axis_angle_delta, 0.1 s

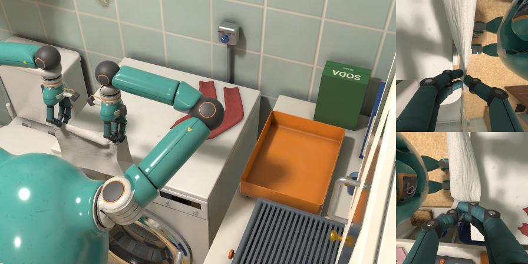R 320 -78 1037, -12 0 -99, 99 -1 -12, 0, tips 0 -4 146, 12 0 144, -12 7 147. L 320 117 1040, -12 0 -99, -99 1 12, 0, tips 0 9 144, 12 -6 145, -12 -6 146. Base. Camera -564 -744 2181, 63 28 -72, 37 -93 -3

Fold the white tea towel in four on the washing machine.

right position: -3.2 0.1 -1.4; rotation: -0.04 1.00 0.01 2.9; thumb: 0.0 3.1 -2.2; index: 0.0 -1.7 -1.1; middle: 0.0 -2.7 -1.5
left position: -3.2 0.0 -1.5; rotation: 0.02 1.00 0.02 2.5; thumb: 0.0 -2.7 -1.7; index: 0.0 2.0 -1.1; middle: 0.0 2.3 -1.3
base: 0.0 0.0 0.0
